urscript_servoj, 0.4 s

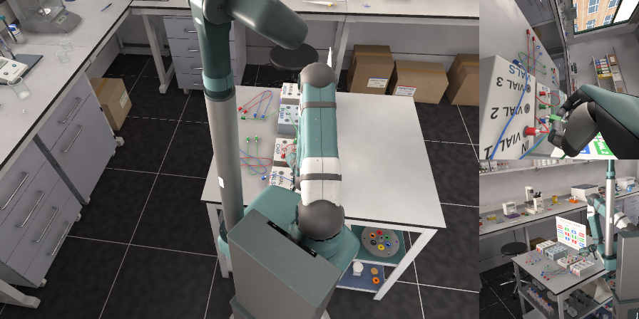R joints -38 52 142 -74 -44, 400 251 132, 63 -4 -78, 30 93 20, 1, tips 18 34 107, 18 57 109, 6 45 63. Torso joints 822. Base. Camera -366 -159 1173, 46 45 -76, 66 -75 -5
servoj([-0.6653, 0.9127, 2.4834, -1.2974, -0.7617])
rq_move(251)
set_thumb([0.018, 0.034, 0.107])
set_index([0.018, 0.057, 0.109])
set_middle([0.006, 0.045, 0.063])
set_torso([0.822])
set_base([0.000, 0.000, 0.0000])

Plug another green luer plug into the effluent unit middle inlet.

servoj([-0.7292, 1.0151, 2.3791, -1.3064, -0.9660])
rq_move(255)
set_thumb([0.020, 0.051, 0.096])
set_index([0.022, 0.040, 0.097])
set_base([0.000, 0.000, 0.0004])
